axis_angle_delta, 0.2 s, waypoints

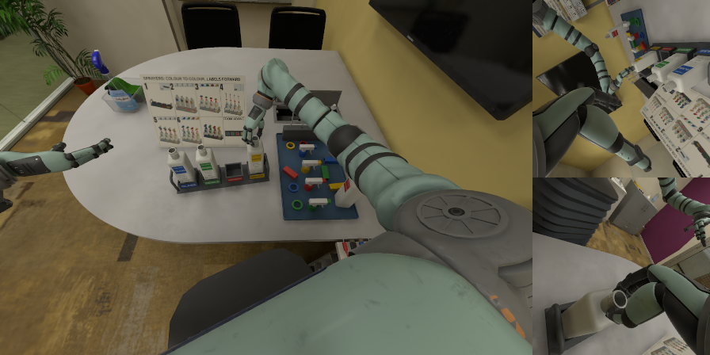R 521 -184 202, -3 -1 -100, -38 92 0, 18, tips 13 24 104, 20 55 105, 5 53 104. L 516 224 341, 87 -35 -34, 37 93 0, 81, tips 13 10 103, 18 -89 104, 3 -90 105. Base. Head -24 53. Camera 104 -29 650, 49 -24 -84, -40 -92 3

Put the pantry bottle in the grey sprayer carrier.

right position: 0.0 0.0 -1.3; rotation: -0.60 -0.80 0.00 0.2; gripper: 0.3; thumb: 0.2 1.2 -0.3; index: -0.1 -0.9 -0.3; middle: 0.0 -0.3 -0.1
left position: 0.0 0.0 0.0; rotation: -0.11 -0.99 -0.09 0.1; thumb: 0.0 0.0 0.0
base: 0.0 0.0 0.0
